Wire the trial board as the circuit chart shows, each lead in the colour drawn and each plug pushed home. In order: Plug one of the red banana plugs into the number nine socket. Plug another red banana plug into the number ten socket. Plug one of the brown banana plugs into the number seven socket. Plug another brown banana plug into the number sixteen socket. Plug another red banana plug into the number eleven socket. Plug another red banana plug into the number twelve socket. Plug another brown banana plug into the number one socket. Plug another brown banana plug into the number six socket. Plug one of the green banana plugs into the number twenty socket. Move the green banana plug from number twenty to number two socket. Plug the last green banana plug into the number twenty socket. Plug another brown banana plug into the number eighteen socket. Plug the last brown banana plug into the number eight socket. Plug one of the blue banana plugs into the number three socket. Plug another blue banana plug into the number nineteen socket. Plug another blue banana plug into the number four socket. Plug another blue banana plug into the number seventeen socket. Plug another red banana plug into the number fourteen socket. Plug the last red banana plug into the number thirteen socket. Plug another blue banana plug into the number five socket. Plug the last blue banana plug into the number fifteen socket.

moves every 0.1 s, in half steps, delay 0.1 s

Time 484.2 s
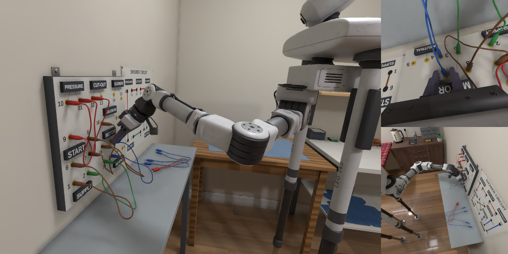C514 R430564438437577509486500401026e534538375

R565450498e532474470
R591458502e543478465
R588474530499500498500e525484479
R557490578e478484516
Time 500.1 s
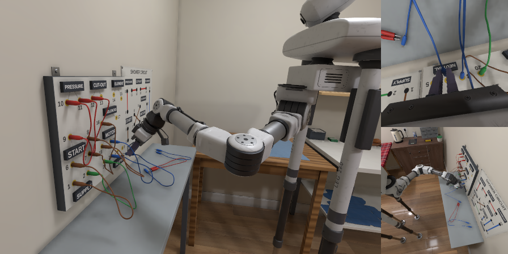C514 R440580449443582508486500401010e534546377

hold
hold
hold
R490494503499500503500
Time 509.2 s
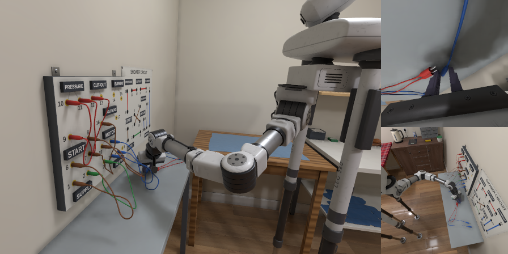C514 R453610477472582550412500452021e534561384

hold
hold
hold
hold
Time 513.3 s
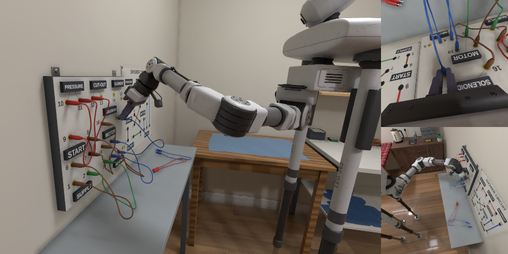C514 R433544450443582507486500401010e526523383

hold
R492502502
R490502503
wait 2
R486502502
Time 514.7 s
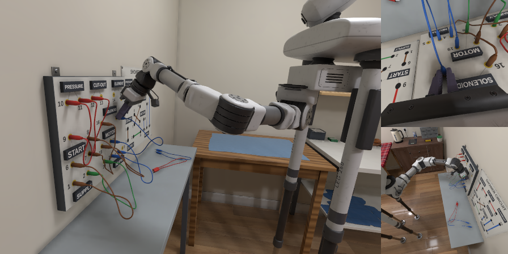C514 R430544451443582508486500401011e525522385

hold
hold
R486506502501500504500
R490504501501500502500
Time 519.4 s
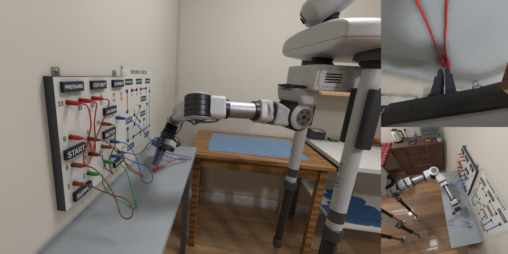C514 R462604480468582452584500445005e505524426

R500518500e499504504
R500516500500500500540
R501508502500500500540
R500508500500500500540
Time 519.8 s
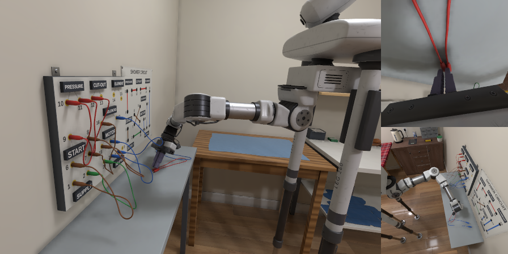C514 R462607480468582452584500445005e505525427

R500508500
hold
hold
R499506498
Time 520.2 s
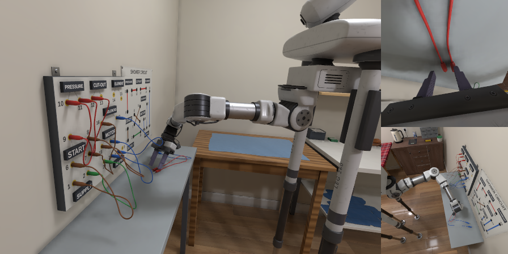C514 R462607480468581451584500445045e504526427

R499494498
R500480500500500500481
R503464503
R507460508
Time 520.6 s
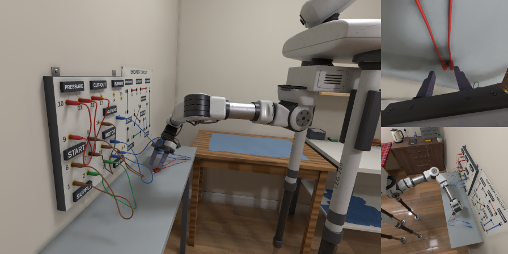C514 R462606480468581451584500445045e505525427

R504476505
R501494502
hold
hold
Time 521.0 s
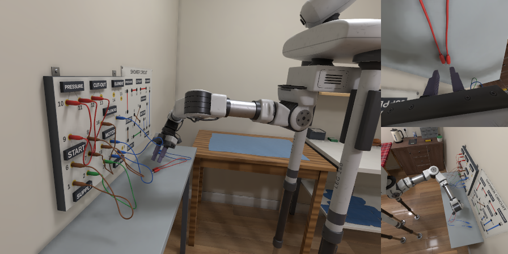C514 R463600481468581451584500445026e505522426

hold
R496516495500498500482e500500500
R493530492
R496522495
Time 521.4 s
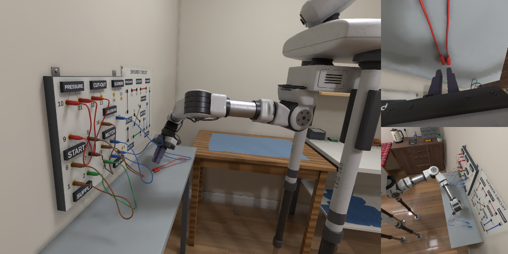C514 R462603480469581451584500446007e505522427

R499508498
R500508500
R500516500
R500520500
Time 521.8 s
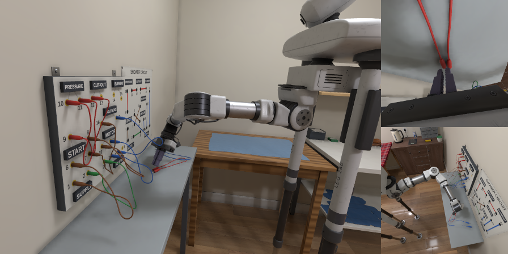C514 R462606480469581451584500446006e505524427

R500516500502500499539
R500508500
hold
hold
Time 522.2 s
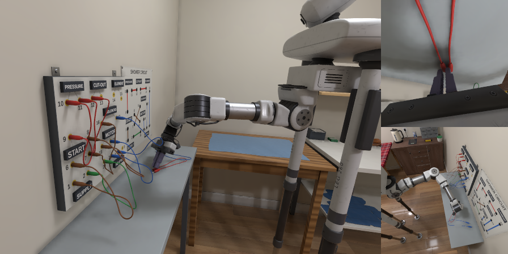C514 R462608480469582452584500446007e504526427

hold
hold
R500508500500500500500
R499508498
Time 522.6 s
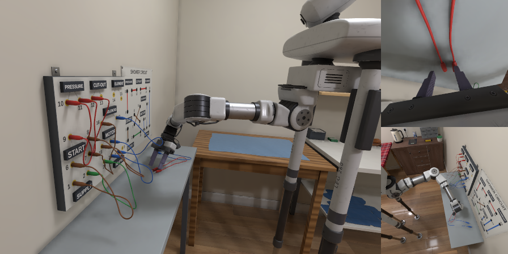C514 R462607480469582451584500446045e504526427

R499506498
R499494498
R499480498500500500481
R503466501e503474495
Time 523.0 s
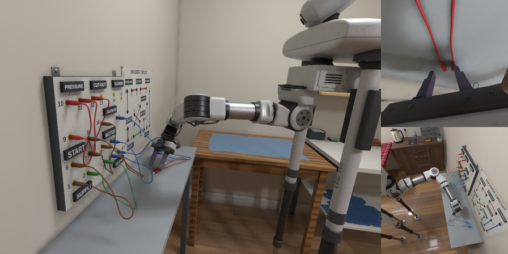C514 R462607480469582451584500446045e504526427

R506462504
R504476505
R499492503
hold
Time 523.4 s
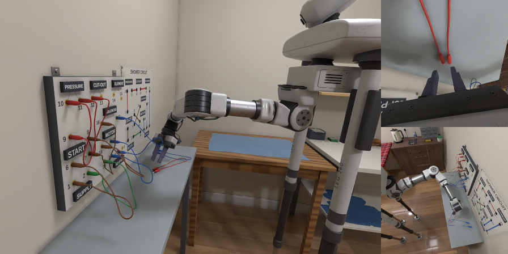C514 R462600481469581451584500446026e505522427

R500500500
hold
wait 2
R500510500500500500491
R498522501
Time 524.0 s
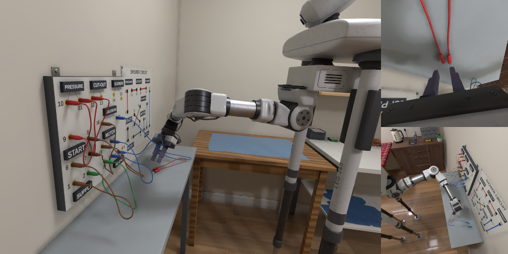C514 R462601481469581451584500446026e505522427

R498526501
R498522501
R501512502
R500506500
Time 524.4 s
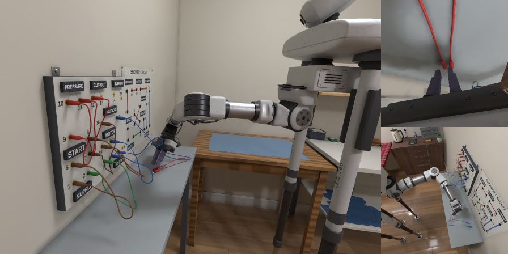C514 R462606481469581451584500446017e504525428

R500510500
R500518500
R500520500
R500518500501500502500e499502504
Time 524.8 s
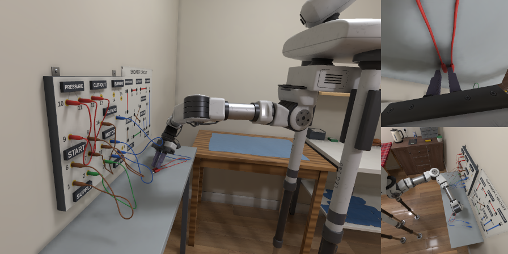C514 R462608481469581451584500446017e504527428

R499518496500500500483e500502500
hold
R499516496
hold
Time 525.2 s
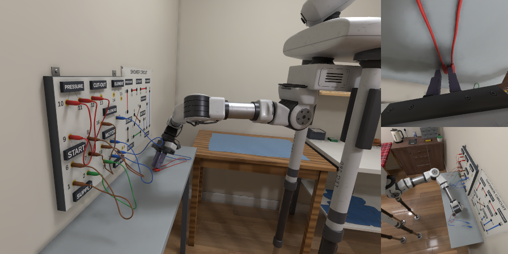C514 R462608481468581451584500446017e504526429

hold
hold
hold
hold
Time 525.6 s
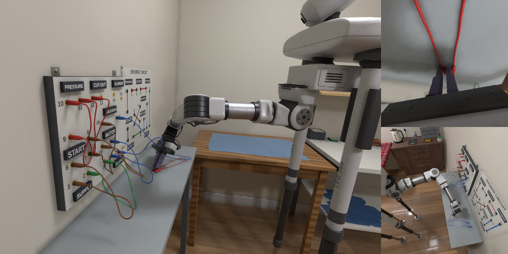C514 R462609481468581451584500446010e504527429

hold
hold
R499506498
R498500501
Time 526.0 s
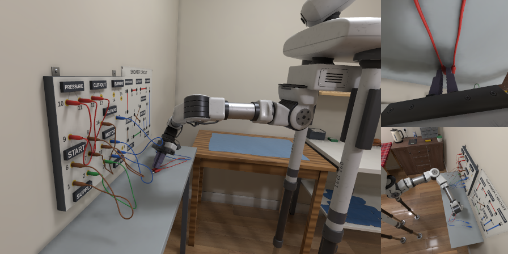C514 R462609481468581451584500446010e504527429

R488498508
R478498516
R485500513
R495502504501500502510
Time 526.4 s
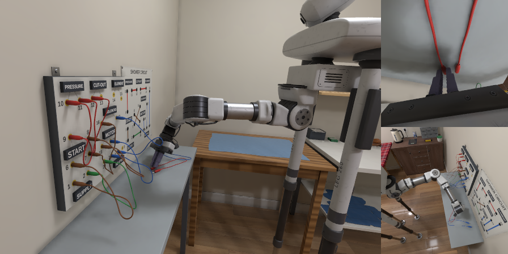C514 R459609483469581451584500446010e504527431

R498500501501500502508
R500500500
hold
hold
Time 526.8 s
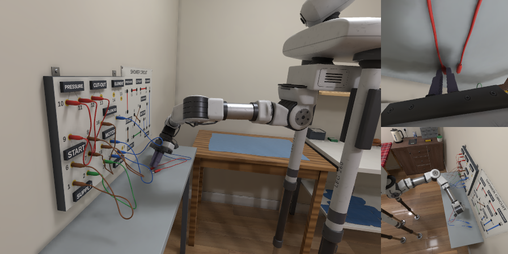C514 R459609484468581451584500446017e504527431

hold
R500502500
R499506498
R499510496
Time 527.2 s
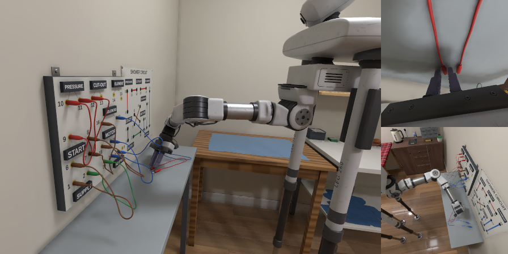C514 R459609484468581451584500446018e504528431

R497508497
hold
R500500500
R502500499500500500482
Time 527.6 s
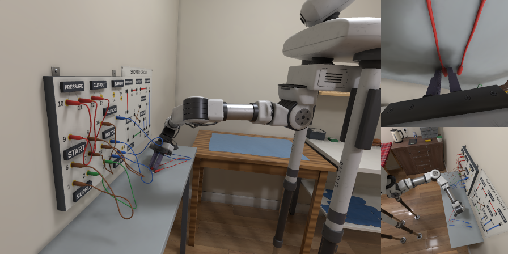C514 R459610483468581451584500446018e504528431

hold
hold
hold
hold
hold
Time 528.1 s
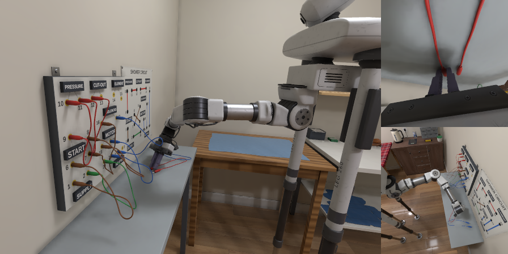C514 R459610483468581451584500446011e504528431

hold
hold
R502470512500508500500e501474502
R506438525500514500500
R512412538500520500500
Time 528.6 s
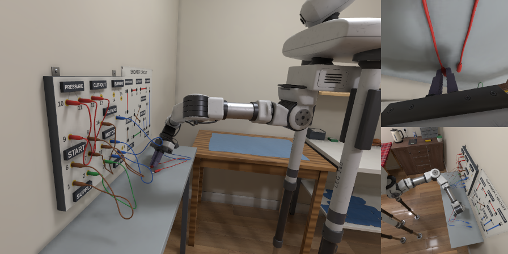C514 R459606485466581453582501443010e504526431

R514400542500524500500e504442507
R512394544500524500500e507436508
R513394546500524500500e509438510
R516394548499524498500e512440511
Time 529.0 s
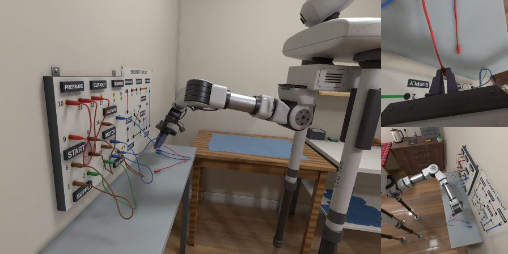C514 R462584494459581459571501429010e505514432

R513394546500526500500e514442510
R512392544498526501500e515446508
R509392541498526501500e517446507
R507392540500526500500e518448505
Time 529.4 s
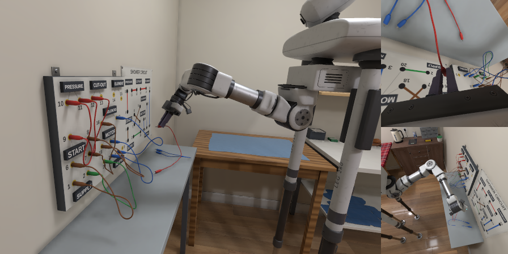C514 R464560504451581468556500417010e508501434

R506390538500528500500e520452502
R505388534500530500500e519456500
R502388533500532500500e510480497
R499388530500534500500e508486498
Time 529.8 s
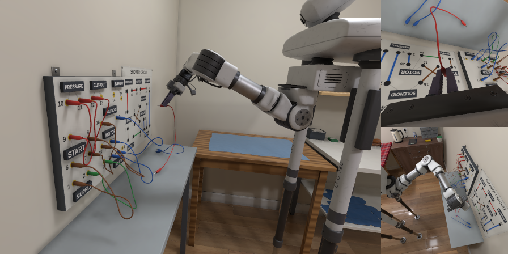C514 R465535512446581479536500407010e512490435

R496388527500534500500e513476500
R497384524501534502500e506484506
R497384524501534502500e504490511
R495388525500534500500e510478518
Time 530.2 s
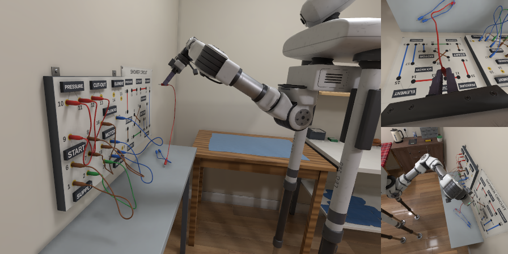C514 R465510518442581494511501401010e514487435

R497392524498532501500e517468520
R500410519499526503500e511478522
R501436515501520502500e500500519
R498468507e496508512
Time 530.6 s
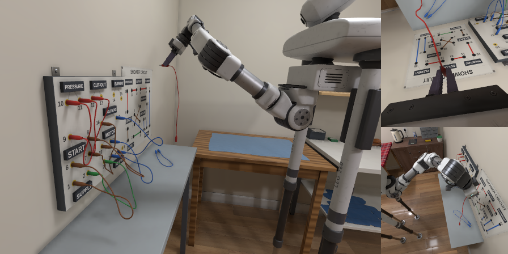C514 R464489522442581506489500401010e516482439

hold
R498500501500500500500
hold
R500502500
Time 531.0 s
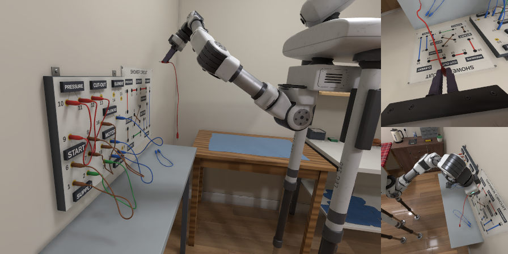C514 R464486523442581508486501401010e516483441

hold
hold
hold
hold
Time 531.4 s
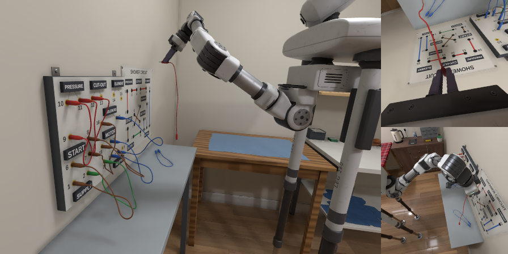C514 R464487523442581508486501401010e516483441

hold
hold
hold
hold
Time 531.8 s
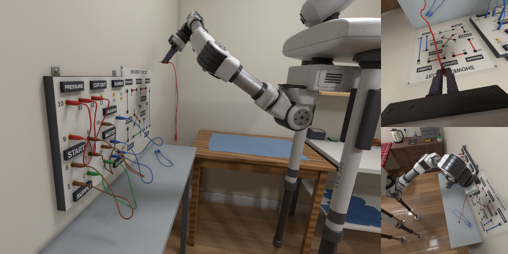C514 R464487523442581508486501401010e516483441

hold
hold
hold
hold
